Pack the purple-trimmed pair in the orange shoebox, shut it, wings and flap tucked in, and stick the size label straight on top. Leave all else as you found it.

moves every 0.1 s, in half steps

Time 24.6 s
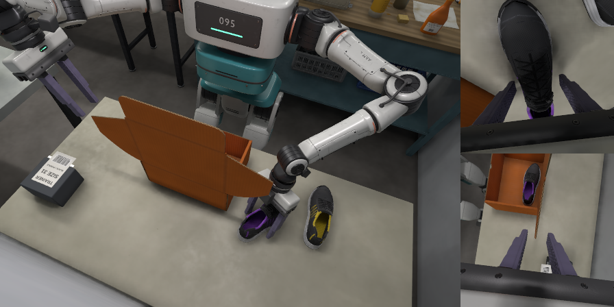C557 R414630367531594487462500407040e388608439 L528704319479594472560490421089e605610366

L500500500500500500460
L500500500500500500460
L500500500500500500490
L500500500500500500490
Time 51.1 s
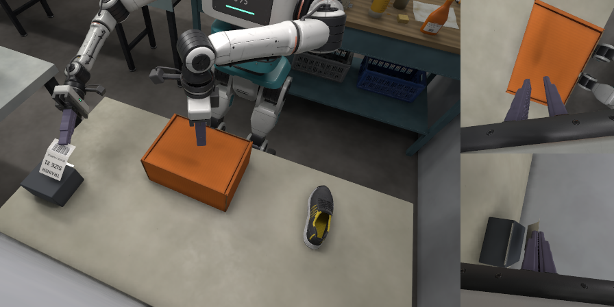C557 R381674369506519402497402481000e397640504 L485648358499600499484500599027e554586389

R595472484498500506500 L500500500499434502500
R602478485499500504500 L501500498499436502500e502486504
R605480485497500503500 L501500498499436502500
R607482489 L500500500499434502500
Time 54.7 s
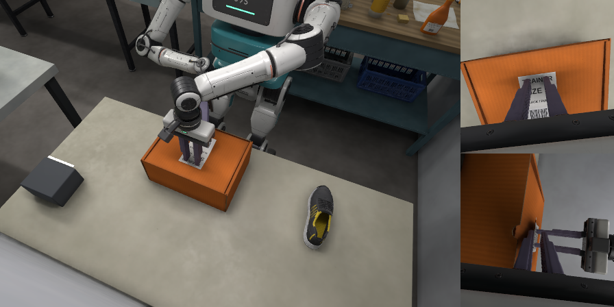C557 R485673378503520402491403479014e425672490 L477678359499600497409500540026e547598389

hold
hold
hold
R500498503
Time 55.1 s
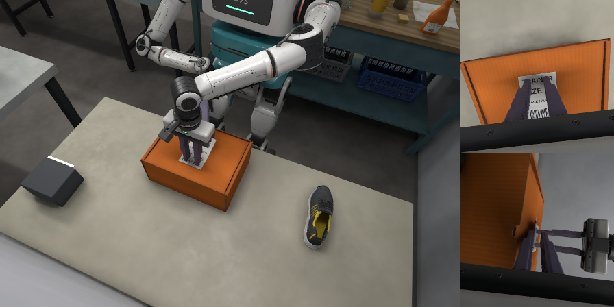C557 R486673379503520402490403479014e425672490 L477678359499600497409500540026e547598389

R502496520
R502492535499500502500
R489486530496506505500
R471480517493514505500
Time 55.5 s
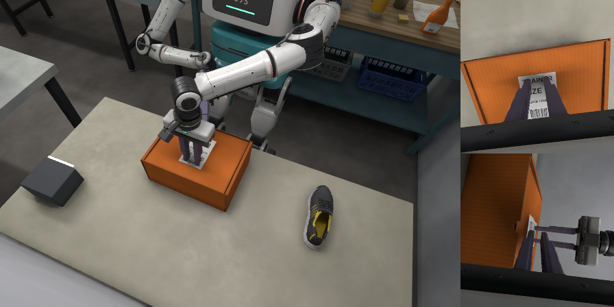C557 R484670385500518402492402482014e424673493 L477678359499600497409500540026e547598389

R440476511491524505500
R414472508487534507500e503506515 L502506501
R399478513488542508500e507508513 L502492507
R394484522491546508536e511512514 L507480516
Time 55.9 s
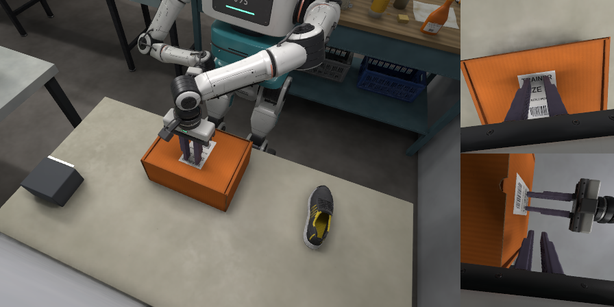C557 R465665388473510404494401492014e425674497 L477677360499600497409500540027e547597389

R394488535492548507500e515514517 L515480533e525466497
R397492545493548505500e515512517 L520496545
R400498553497548503500e514512514 L515516533
R408500554497546503500e514512511 L507528516
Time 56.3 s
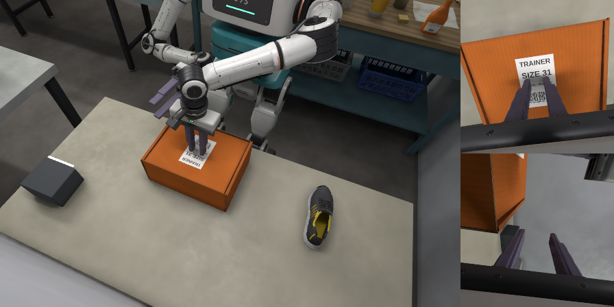C557 R442664398441505420496400497050e427677501 L481677368499600497409500540027e552592388

R427500546497538503500e512508507 L502522507
R445500536500528503500
R469502519502516501500
L500506503
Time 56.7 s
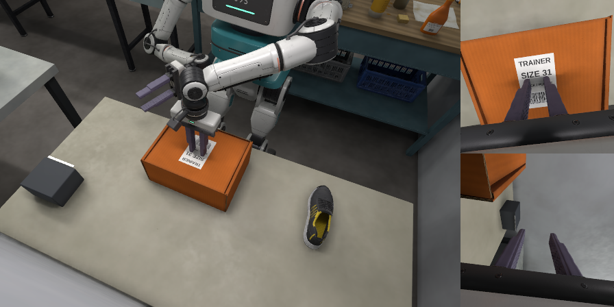C557 R432664405428503431497400498050e429678502 L481678368498600497408500540027e553592388

L504492508
L507480516500500500500
L513480531
L519496546
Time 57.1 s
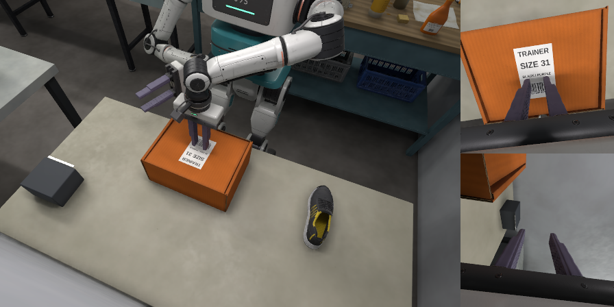C557 R432664404428503431497400498050e429678502 L483675373498600496409500540027e555590388

L515516535
R500500500 L506528515
L502522504
hold
hold
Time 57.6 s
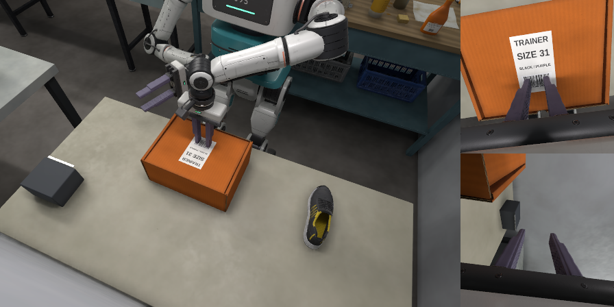C557 R433664405428503431497400499050e429678502 L485678377498600496409500540027e557589387

L502504501
L502484501
L503458500500500500540
L507434495500500500540
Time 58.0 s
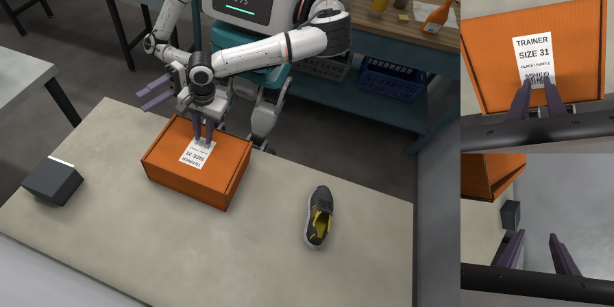C557 R432664404428503431497400498050e429678502 L485672377498600496408500540027e558587387

L519428489500500500540
L539430477500500500540
L558436470501500498540
L565442468
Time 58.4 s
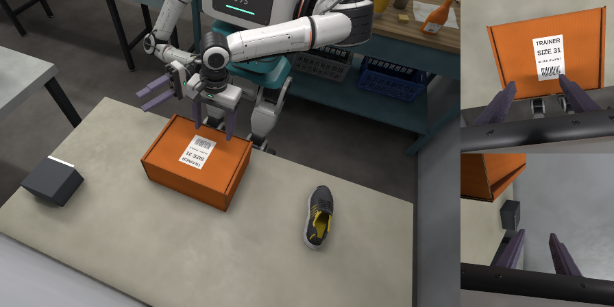C557 R432664404428503431497400498050e429678502 L493659372498600496408500540089e567581388

L559448468
L547458474500500500500
L535470482
L520486491
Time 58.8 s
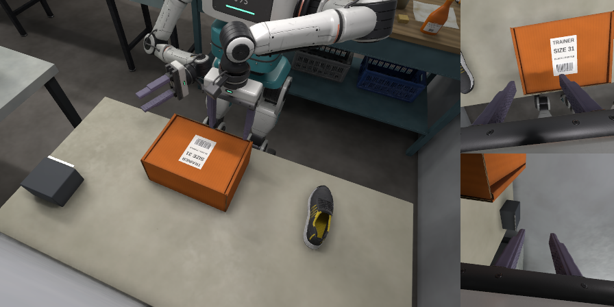C557 R432664404428503431497400498050e429678502 L504649366498600497408499540090e578578389

L505496497
hold
hold
hold
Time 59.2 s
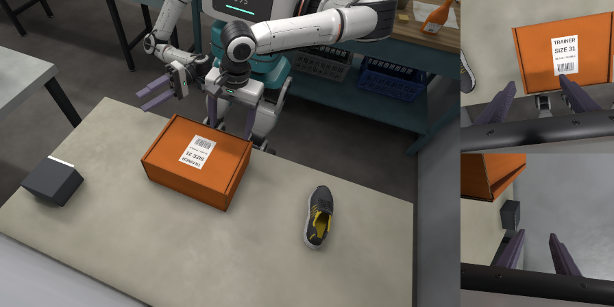C557 R432664404428503431497400498050e429678502 L505648366498600497408500540090e578578389

hold
hold
hold
hold
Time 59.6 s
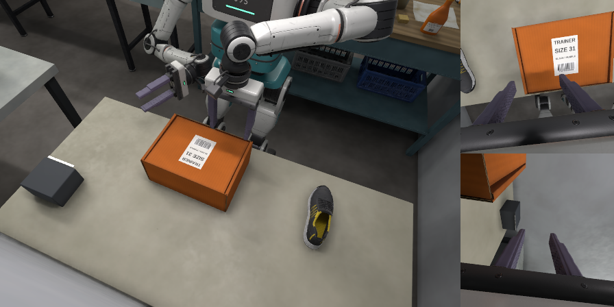C557 R432664404428503431497400498050e429678502 L505649366498600497408500540090e578578389

hold
hold
hold
hold
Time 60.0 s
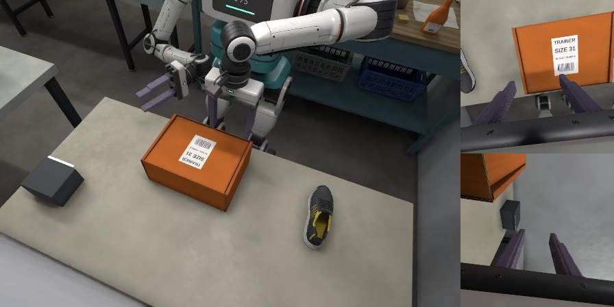C557 R432664404428503431497400498050e429678502 L505649366498600497408500540090e578578389

done
